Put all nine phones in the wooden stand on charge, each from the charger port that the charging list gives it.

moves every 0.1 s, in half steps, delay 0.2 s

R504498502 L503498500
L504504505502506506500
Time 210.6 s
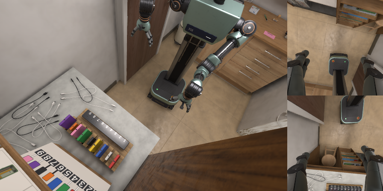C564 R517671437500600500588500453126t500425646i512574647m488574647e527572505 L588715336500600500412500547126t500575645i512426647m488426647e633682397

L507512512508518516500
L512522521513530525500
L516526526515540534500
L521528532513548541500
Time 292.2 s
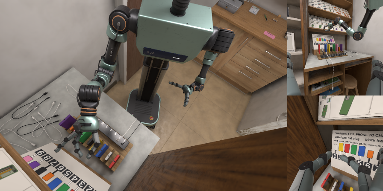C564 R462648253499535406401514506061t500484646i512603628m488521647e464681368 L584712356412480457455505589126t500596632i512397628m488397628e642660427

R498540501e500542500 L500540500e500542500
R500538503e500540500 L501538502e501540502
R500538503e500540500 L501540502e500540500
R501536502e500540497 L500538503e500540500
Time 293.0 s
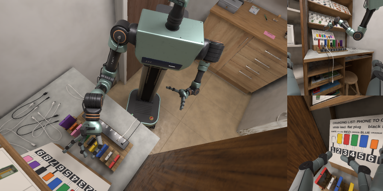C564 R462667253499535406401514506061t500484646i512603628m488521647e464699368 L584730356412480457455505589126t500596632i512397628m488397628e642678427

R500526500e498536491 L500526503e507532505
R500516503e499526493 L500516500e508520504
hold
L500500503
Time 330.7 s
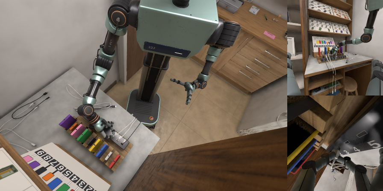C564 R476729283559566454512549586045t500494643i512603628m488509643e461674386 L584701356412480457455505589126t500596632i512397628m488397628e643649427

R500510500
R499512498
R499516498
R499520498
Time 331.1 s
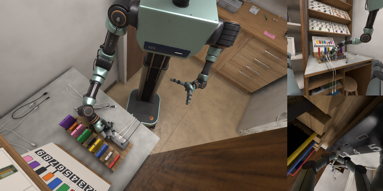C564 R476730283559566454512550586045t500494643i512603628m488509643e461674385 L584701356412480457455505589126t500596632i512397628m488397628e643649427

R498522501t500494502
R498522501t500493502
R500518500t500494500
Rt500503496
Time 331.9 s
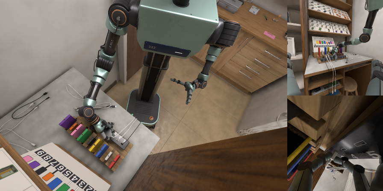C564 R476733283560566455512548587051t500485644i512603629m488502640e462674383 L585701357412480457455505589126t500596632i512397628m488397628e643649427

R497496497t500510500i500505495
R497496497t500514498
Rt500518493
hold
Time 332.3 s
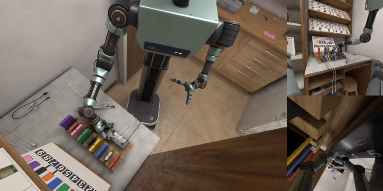C564 R476733283559566454512549586049t500487645i512603629m488504642e462674384 L584701356412480457455505589126t500596632i512397628m488397628e643649428

Rt500512493
hold
Rt500490500i500499500m500511501
Rt500485500i500501499m500509499
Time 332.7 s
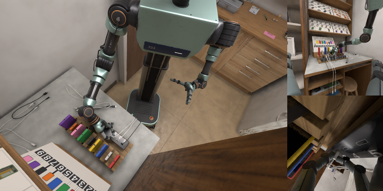C564 R476732283559566454512549586048t500491645i512606626m488507643e462674384 L584701356412480457455505589126t500596632i512397628m488397628e643649427

Rt500485500i500502498m500508498
Rt500494500m500511500
Rt500504501i500501499m500509502
Rt500507501m500506503
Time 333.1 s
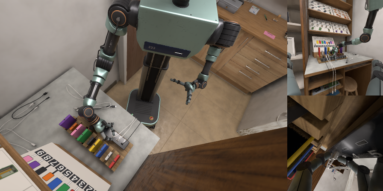C564 R476732283559566454512549586061t500480645i512605627m488513642e462674384 L584701356412480457455505589126t500596632i512397628m488397628e643649427

Rt500506500
Rm500502502
Rt500502500m500503503
Rm500505503
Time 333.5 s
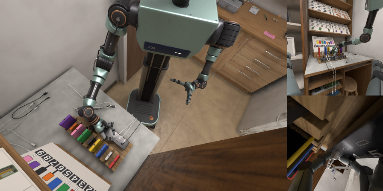C564 R476732282559566454512549586064t500482646i512607625m488520643e462674384 L584701356412480457455505589126t500596632i512397628m488397628e643649427

Rm500506503
Ri500497503m500507502
Rm500508501
R498500507m500508500
R489488522i500498502m500509499
R479474541i500498502m500507499
R475456560i500499501m500499500
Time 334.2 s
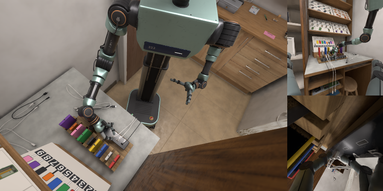C564 R476732283559566454512549586062t500484646i512605627m488521645e461674384 L584701356412480457455505589126t500596632i512397628m488397628e643649427

R479448578502500499500m500495500
R495462590506498495500m500494502
R511482598508496491500
R519500598511494488500
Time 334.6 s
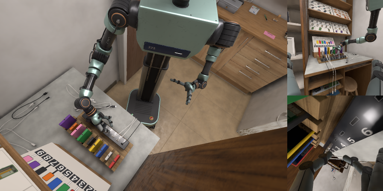C564 R471724295559567454512548587063t500484646i512603629m488526644e452671398 L584701356412480457455505589126t500596632i512397628m488397628e643649427

R522512599515492487500m500498501
R524518597517492486500
R525522599516494484500
R525524596514498483500
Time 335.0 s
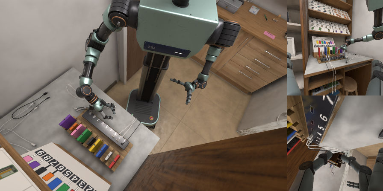C564 R474723317565566462512540591061t500484646i512603629m488522646e446665415 L584701356412480457455505589126t500596632i512397628m488397628e643649427

R527526598516500484500
R529530598516506484500
R530534595514512483500
R526542590513516487500
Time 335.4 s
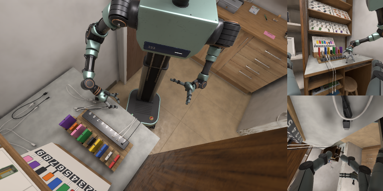C564 R480728338573561471515528595061t500484646i512603629m488521646e445659427 L584701356412480457455505589126t500596632i512397628m488397628e643649427

R523550587511522491500
R518560584509526495500
R510568575508528501500
R503574570508528506500
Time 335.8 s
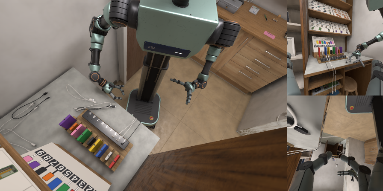C564 R486736356576557468526518595061t500484646i512603629m488521646e450655439 L584701356412480457455505589126t500596632i512397628m488397628e643649427

R498580567506524511500
R496582564506520513500
R496582561504518515500
R497578559506514516500
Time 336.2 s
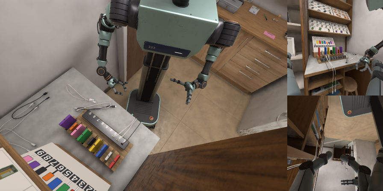C564 R487754374566561456547513587061t500484646i512603629m488521646e461655447 L584701356412480457455505589126t500596632i512397628m488397628e643649427

R501570554507510515500
R505556543505506512500
R505538527504504507500
R502516512
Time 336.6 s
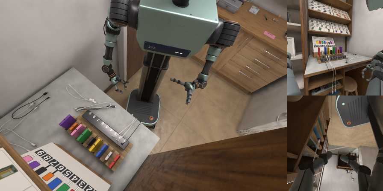C564 R487769386555568451554515583061t500484646i512603629m488521646e470659446 L584701356412480457455505589126t500596632i512397628m488397628e643649427

R500504503
R500500500501500502500
hold
hold
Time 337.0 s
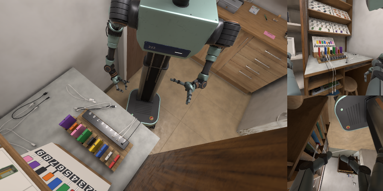C564 R487776391550571451556516581061t500484646i512603629m488521646e472661445 L584701356412480457455505589126t500596632i512397628m488397628e643649427

hold
hold
R499500496
hold
hold
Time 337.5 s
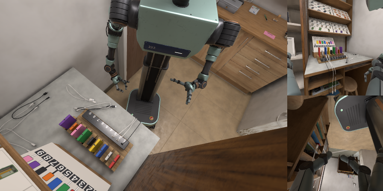C564 R487776391550572452556516581061t500484646i512603629m488521646e473660445 L584701356412480457455505589126t500596632i512397628m488397628e643649427

hold
B501504499
B504513495
B508525491
B512536487
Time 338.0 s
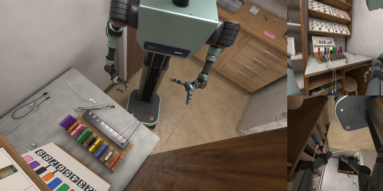C564 R488776391550572451556516581061t500484646i512603629m488521646e473661445 L585701356412480457456505589126t500596632i512397628m488397628e644649427

B515545485
B518553481
B520558479
B520559479
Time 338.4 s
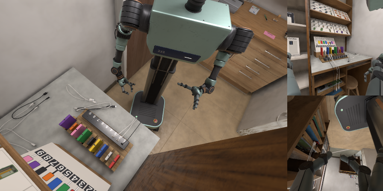C564 R503776385548572449559516579061t500484646i512603629m488521646e488661440 L599701346410480461459505591126t500596632i512397628m488397628e658649417

B521561479
B520558479
B518553481
B515547483
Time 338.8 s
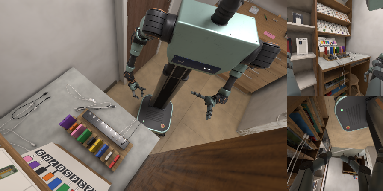C564 R527776375544572446564516575061t500484646i512603629m488521646e514661431 L620701330408480467465505594126t500596632i512397628m488397628e682649397

B513539486
B509528490
B505516494
hold
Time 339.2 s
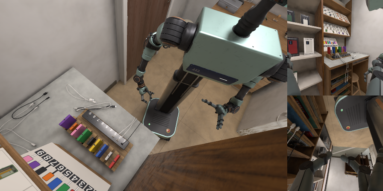C564 R544776366541572444568516572061t500484646i512603629m488521646e536661423 L635701317406480472470505595126t500596632i512397628m488397628e701649379

hold
hold
hold
hold
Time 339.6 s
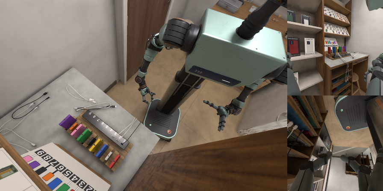C564 R545776365541572444568516571061t500484646i512603629m488521646e539661421 L636701315406480472471505596126t500596632i512397628m488397628e705649376

hold
hold
hold
hold
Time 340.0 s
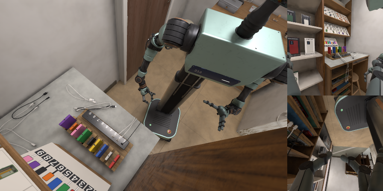C564 R545776365541572444568516571061t500484646i512603629m488521646e539661421 L636701315406480472471505595126t500596632i512397628m488397628e705649376

R497502500 L497500500
R499510498e500510500 L499510498e500510500
R500524497e501526502 L500526497e500526500
R500538497e500538500 L500538497e500540500
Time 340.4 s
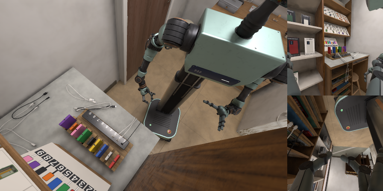C564 R545777365541572444568516571061t500484646i512603629m488521646e539661421 L635701316406480472471505595126t500596632i512397628m488397628e705649376

R502550499e501548494 L502550499e496548498
R500552500e501550492 L500552500e495550497
R499546498e501546494 L499546498e496546498
R499542498e500542500 L499540498e500542500
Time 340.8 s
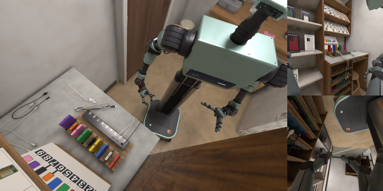C564 R545786365541572444568516571061t500484646i512603629m488521646e540669420 L636711315406480472471505595126t500596632i512397628m488397628e704657376

R500538500e500540503 L499538498e501540502
R500538500e500538503 L499538498e503540500
R500538500e500540500 L500540497e500540500
R500538500e498538501 L502538499e502538499
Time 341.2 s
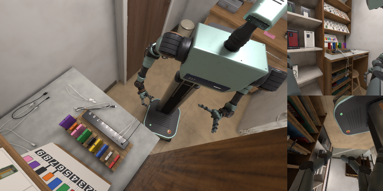C564 R545795365541572444568516571061t500484646i512603629m488521646e540678419 L635720315406480472471505595126t500596632i512397628m488397628e704666376

R499528498e499532508 L499528498e507532502
R499514498e499518511 L499512498e508516504
hold
hold
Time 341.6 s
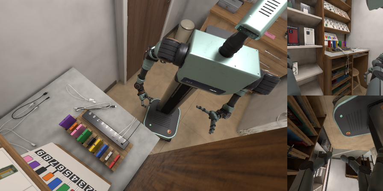C564 R545803365541572444568516571061t500484646i512603629m488521646e540686420 L635727315406480472471505595126t500596632i512397628m488397628e704675376

R500500500
L499502498
R499500498
R485500489498500504500
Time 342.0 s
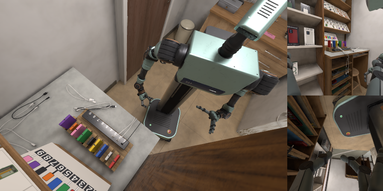C564 R545803365541572444568516571061t500484646i512603629m488521646e540687421 L636727315406480472471505595126t500596632i512397628m488397628e705675376

R466502478496500508500
R443502466495498512500
R425502456493498516500
R414500452493500519500
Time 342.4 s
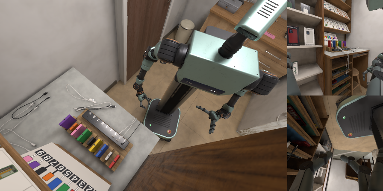C564 R540803362539572443568520571061t500484646i512603629m488521646e538688420 L636727316406480472471505595126t500596632i512397628m488397628e705675376

R410500455494502524500
R412500448495502522500
R422500435496502517500
R438502422498502510500
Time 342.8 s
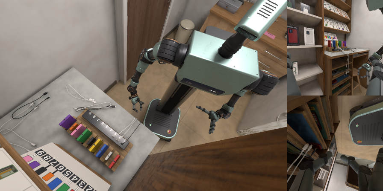C564 R524803354529574439564532570061t500484646i512603629m488521646e531689416 L635727315406480472471505595126t500596632i512397628m488397628e705675376

R451502419
R468502433500500503500
R479502450
R491500474
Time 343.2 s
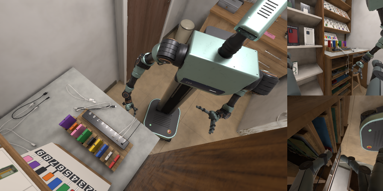C564 R509804338523575438562539569061t500484646i512603629m488521646e525693407 L635727315406480472471505595126t500596632i512397628m488397628e705675376

hold
R502500499
hold
Rt500507499
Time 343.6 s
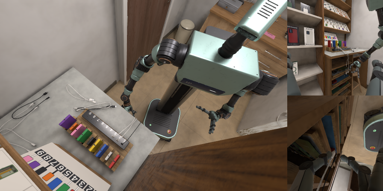C564 R506804331522575437561539569061t500484646i512603629m488521646e524695402 L635727315406480472471505595126t500596632i512397628m488397628e705675376

hold
hold
Rt500502500
hold
